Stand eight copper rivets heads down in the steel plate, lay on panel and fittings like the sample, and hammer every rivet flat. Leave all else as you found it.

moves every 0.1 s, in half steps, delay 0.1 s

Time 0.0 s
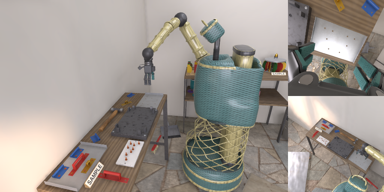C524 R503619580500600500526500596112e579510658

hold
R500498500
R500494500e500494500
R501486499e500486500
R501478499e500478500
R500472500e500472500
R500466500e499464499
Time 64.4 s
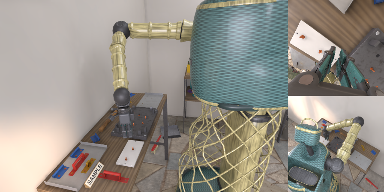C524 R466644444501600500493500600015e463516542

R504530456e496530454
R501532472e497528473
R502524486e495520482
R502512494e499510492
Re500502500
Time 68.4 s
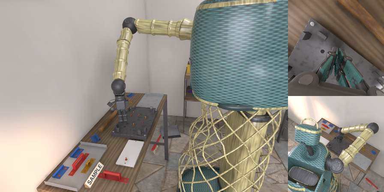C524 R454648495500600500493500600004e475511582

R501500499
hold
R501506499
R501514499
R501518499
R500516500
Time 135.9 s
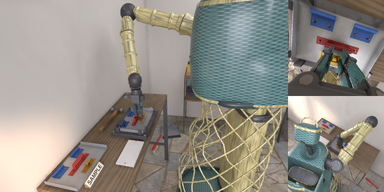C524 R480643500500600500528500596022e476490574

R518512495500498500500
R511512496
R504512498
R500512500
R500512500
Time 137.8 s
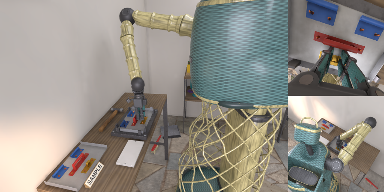C524 R483650500500600500527500596027e473497572

hold
R499500499
hold
R499494499
R496470499500498500500
R484448497500492500500
R451446492500470500500
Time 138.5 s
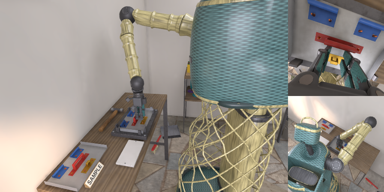C524 R482646500500600500526500597036e474495572

R423462488500450500500
R407480484500440500500e497444431
R408492486500436500500
R410496487500434500500
R410498487500434500500e492526506
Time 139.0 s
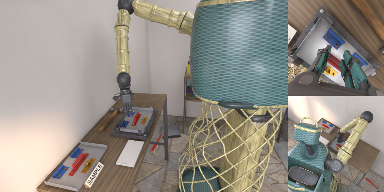C524 R461639496500600500478500598036e474480560

R407500487500432500500e491538519
R404502487500430500500e490546518
R401502485499428501500e490550515
R403504483500428503500e488554511
R408508486500430503500
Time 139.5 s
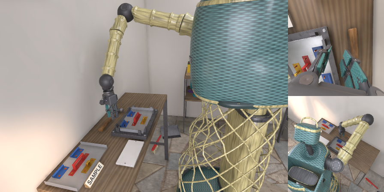C524 R435639492501600500424501565036e472490564

R421522489499442501500
R440534490499458501500
R461538492500474503500
R478534494500484503500e491538489
R493522499
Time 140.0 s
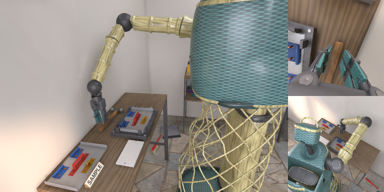C524 R419646490501600500405501530036e468505562

R499508501
hold
hold
hold
hold
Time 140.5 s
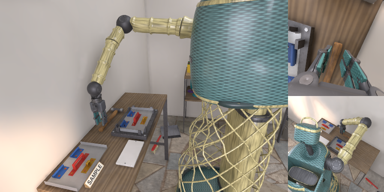C524 R418648490500600500404500528036e468507562

R498516496500498500514
R497532492
R498540493
R498538496
R501534499e495530493
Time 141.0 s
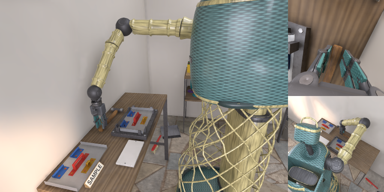C524 R418654489500600500404500527036e467511559

R500526500
R500514500
hold
hold
hold
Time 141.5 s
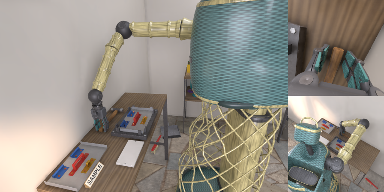C524 R418659489500600500404500527050e466516558

hold
hold
R500500500500500500460
R500500500500500500460
R500500500500500500460
R500500500500500500471
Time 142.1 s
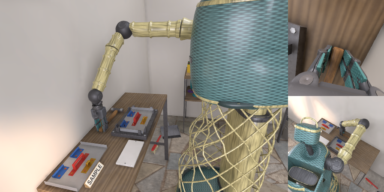C524 R418659489500600500404500527028e466516558

hold
hold
R501484501
R502458504
R504428511e511446523
R507404519e519430536
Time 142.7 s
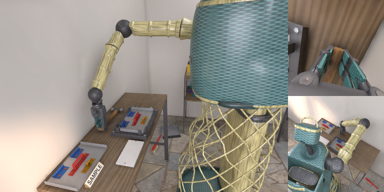C524 R418655489500600499404500527028e467513560

R510392531e526426547
R513390543e533422553
R515392553e539424559
R517396563e547430568
R520404571e551438572
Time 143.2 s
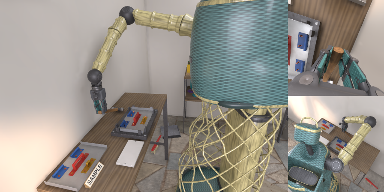C524 R420628498499600499404499527029e475492573

R523412579e557444574
R525418589e564450581
R527428596e569460582
R529438603e572466582
R529450606e570476575
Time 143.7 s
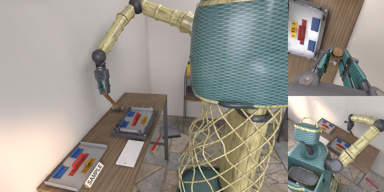C524 R427604520499600499404499527029e492478595

R528462605e570488575
R526476598e563494564
R524486588e554500553
R520494577e547504544
R517498563e536506535
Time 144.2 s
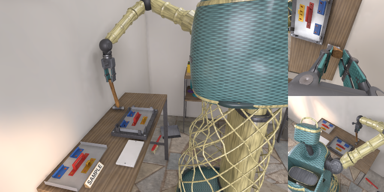C524 R434593545499600498404499527029e511474615

R513502549e527504524
R508502534e515504513
hold
hold
hold
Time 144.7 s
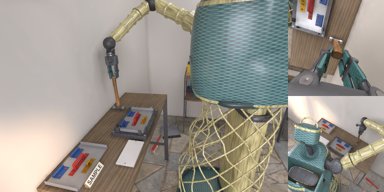C524 R437593557499600499404500527028e519475623

R500500500500500500500
R500500500
hold
hold
R500498497
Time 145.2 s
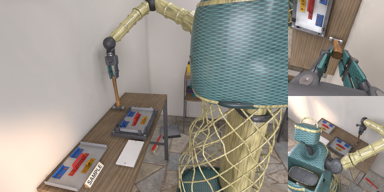C524 R437593557499600499404500527028e519475623

hold
hold
hold
hold
R499500499500500500521
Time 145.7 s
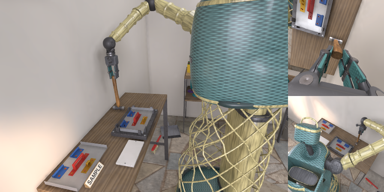C524 R437593557499600499404500527028e519475623

R499502499501500499500
R499504499
hold
hold
hold
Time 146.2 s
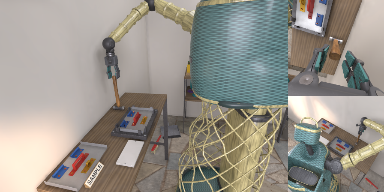C524 R437593557500600499404500527049e518475622

hold
hold
R499510492
R496530478
R493550472
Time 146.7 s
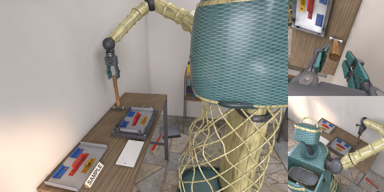C524 R437594556500600499404500527049e517475622

R493560475e460520476
R496558483e466526484
R499548492501500501500e477524490
R501532499
R501514499
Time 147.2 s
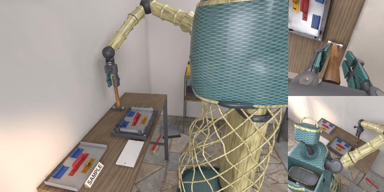C524 R435608551500600500404500527049e508480616

hold
hold
hold
hold
hold
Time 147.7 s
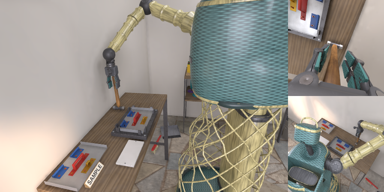C524 R435610551500600500404500527049e507481616

R501500499
R501500499500500500460
R500500500500500500460
R500500500500500500460
R501500499500500500464
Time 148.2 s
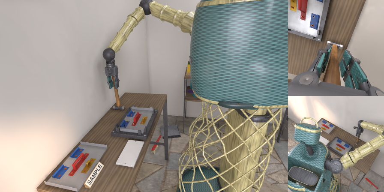C524 R435610551500600500404500527026e507481616

hold
hold
R499494499
R501472499
R504444498500502500500
R505416497500510500500e532462509
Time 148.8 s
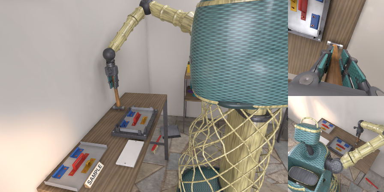C524 R435609551500600500404500527025e508480616

R507400495500520500500e536458511
R508396494501528501500e539452508
R511402494501534501500e540450503
R521418489500540500500e535454499
R529436483500542500500e530462500
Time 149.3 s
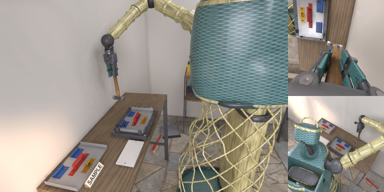C524 R438585550501600500411501545025e517469618

R532464485495542493500
R528486493488538487500
R519500506482536484500
R516506515481534483500
R520508520479532481500
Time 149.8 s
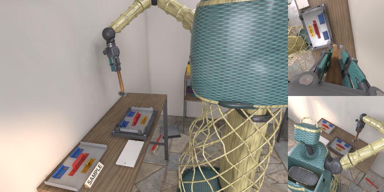C524 R445577548509599489434514574025e524467622

R524510521478530483500e534552549
R524512524477532487500e544554553
R523516528474532487500e550556552
R522518533474532487500e551560551
R521522534474532487500e555562549
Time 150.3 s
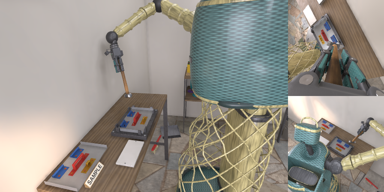C524 R450581555515592463462540583025e534480635

R519524533471530490500
R519526533470530492500
R525528532471532493500
R529532531470530495500
R531538525464524495500
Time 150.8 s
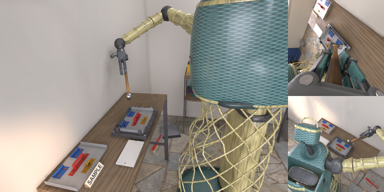C524 R455589564506578438490563577025e552498648

R530544521460516497500
R526550515459508498500
R525554508459504498500
R521550503463500499500
R519546503469500502500
